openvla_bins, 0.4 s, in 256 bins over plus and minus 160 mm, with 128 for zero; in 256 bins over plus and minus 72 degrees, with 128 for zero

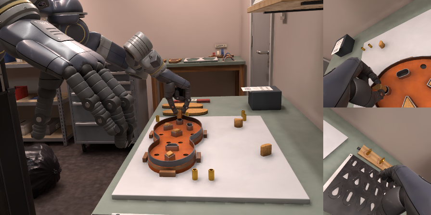R -98 29 384, 5 97 25, 98 0 -20, 96, tips 15 -12 123, 21 106 124, 4 106 125, -13 107 122, -28 104 102. L 56 8 995, 6 97 24, -97 12 -22, 3, tips 15 -35 124, 16 -60 125, 7 -45 63, -10 -42 56, -22 -42 51. Base. Camera 331, -6 -97 -24

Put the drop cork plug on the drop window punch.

128 128 128 128 128 128 255 128 128 128 128 128 128 128 128 128 128 128 128 128 128 128 127 130 128 130 128 124 0 130 112 120 131 143 119 128 128 128 128 127 128 128 129 129 128 128 128
